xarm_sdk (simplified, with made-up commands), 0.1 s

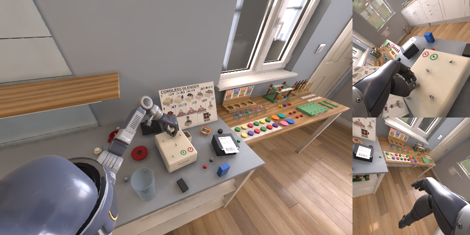R 400 -377 341, 0 0 -100, 100 0 0, 96, tips 15 -12 123, 21 106 124, 4 106 125, -13 107 122, -28 104 102. L 533 299 124, 4 -8 -100, -48 87 -9, 0, tips 16 -42 122, 24 -56 125, 6 -50 121, -10 -40 64, -21 -39 58. Base. Head 28 39. Camera 108 40 657, 68 37 -64, 48 -88 0
right.set_servo_cartesian([399.7, -377.1, 340.8, -179.9, 0.0, 90.0])
right.set_gripper_position(850)
right.move_thumb(14.9, -12.0, 123.1)
right.move_index(21.1, 105.6, 124.2)
right.move_middle(3.9, 106.3, 125.3)
right.move_ring(-12.6, 106.7, 121.6)
right.move_little(-28.1, 104.3, 102.2)
left.set_servo_cartesian([532.8, 299.1, 124.3, -174.8, 0.0, -151.3])
left.set_gripper_position(0)
left.move_thumb(16.5, -42.3, 122.0)
left.move_index(23.8, -55.9, 124.7)
left.move_middle(5.7, -49.7, 121.2)
left.move_ring(-9.6, -40.4, 64.0)
left.move_little(-21.2, -39.3, 57.7)
base.move(0.0, 0.0, 0.0)
head.move(28.4, 39.5)

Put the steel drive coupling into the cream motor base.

right.set_servo_cartesian([399.7, -377.4, 340.5, -179.9, 0.0, 90.0])
left.set_servo_cartesian([532.0, 299.0, 114.1, -175.0, -0.3, -151.3])
left.set_gripper_position(71)
left.move_thumb(14.4, -35.7, 124.2)
left.move_index(23.8, -58.5, 125.9)
left.move_middle(6.7, -58.7, 126.2)
left.move_ring(-9.6, -40.4, 66.0)
left.move_little(-21.2, -39.3, 59.7)
head.move(28.3, 39.5)
